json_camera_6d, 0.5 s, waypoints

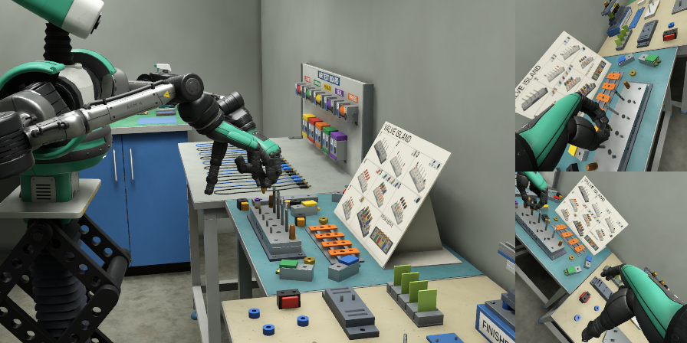R -38 25 1234, 3 97 24, 91 -13 40, 96, tips 15 -12 123, 23 106 124, 6 106 125, -10 40 66, -21 39 60. L 17 28 1657, 2 97 26, -90 -10 44, 7, tips 16 -34 124, 23 -56 125, 6 -56 126, -10 -42 56, -22 -42 51. Base. Camera 582, -2 -97 -25
{"right": {"position": [-0.038, 0.025, 1.234], "rotation": [-0.419, -0.206, 0.884, 0.907, -0.130, 0.400], "gripper": 0.096, "thumb": [0.015, -0.012, 0.123], "index": [0.023, 0.106, 0.124], "middle": [0.006, 0.106, 0.125], "ring": [-0.010, 0.040, 0.066], "little": [-0.021, 0.039, 0.060]}, "left": {"position": [0.017, 0.028, 1.657], "rotation": [-0.445, 0.244, -0.862, -0.895, -0.095, 0.435], "gripper": 0.007, "thumb": [0.016, -0.034, 0.124], "index": [0.023, -0.056, 0.125], "middle": [0.006, -0.056, 0.126], "ring": [-0.010, -0.042, 0.056], "little": [-0.022, -0.042, 0.051]}, "base": [0.000, 0.000, 0.000]}

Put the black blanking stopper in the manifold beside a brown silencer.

{"right": {"position": [-0.038, 0.025, 1.234], "rotation": [-0.419, -0.207, 0.884, 0.907, -0.130, 0.400], "gripper": 0.096, "thumb": [0.015, -0.012, 0.123], "index": [0.023, 0.106, 0.124], "middle": [0.005, 0.106, 0.125], "ring": [-0.010, 0.040, 0.066], "little": [-0.021, 0.039, 0.060]}, "left": {"position": [0.040, 0.071, 1.539], "rotation": [-0.562, 0.225, -0.796, -0.827, -0.127, 0.548], "gripper": 0.000, "thumb": [0.016, -0.050, 0.119], "index": [0.022, -0.049, 0.122], "middle": [0.006, -0.046, 0.121], "ring": [-0.011, -0.043, 0.056], "little": [-0.022, -0.042, 0.051]}, "base": [0.000, 0.000, 0.000]}
